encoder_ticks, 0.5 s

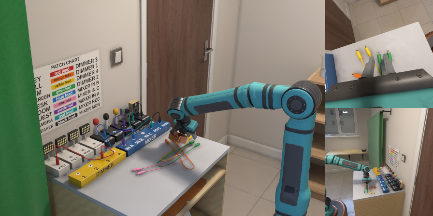R joints -23 -2 115 -34 73 -73, 604 95 49, 16 -51 -84, -95 -30 0, 26. Camera -710 1126 949, 76 -50 -41, -54 -84 2
1792,2025,3362,1659,2876,1219,26

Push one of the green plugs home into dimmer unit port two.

1799,2033,3370,1675,2860,1226,20
